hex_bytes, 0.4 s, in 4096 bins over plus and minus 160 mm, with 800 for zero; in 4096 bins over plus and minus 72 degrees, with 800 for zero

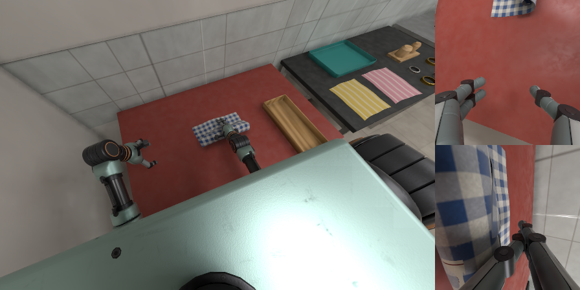R 22 695 482, -34 51 79, -21 -86 47, 0, tips 0 26 141, 12 27 158, -12 26 157. L -310 616 268, 16 91 39, 51 26 -82, 74, tips 0 46 146, 12 -45 147, -12 -45 147. Base. Camera 743, 0 89 45, 100 0 0

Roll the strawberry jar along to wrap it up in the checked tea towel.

8009F6B24800800800FFF800852797800800800800800800800800800800800800684800800800800800800800800800800800800
